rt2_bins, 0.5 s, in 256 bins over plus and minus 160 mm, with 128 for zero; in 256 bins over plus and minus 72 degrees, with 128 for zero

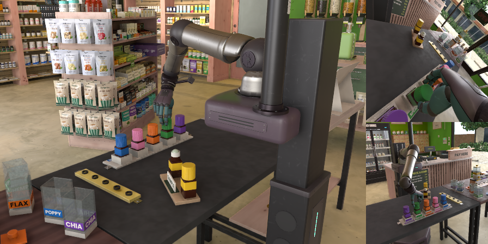R 577 -147 114, 0 0 -100, -41 91 0, 49, tips 15 15 124, 24 79 125, 6 79 125, -10 41 66, -21 39 59. Base. Camera -442 946 582, 62 -73 -30, -76 -65 0

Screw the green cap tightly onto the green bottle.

0 128 129 127 128 128 109 194 128 134 128 128 121 128 128 121 128 128 128 128 128 128 128 128 128 128
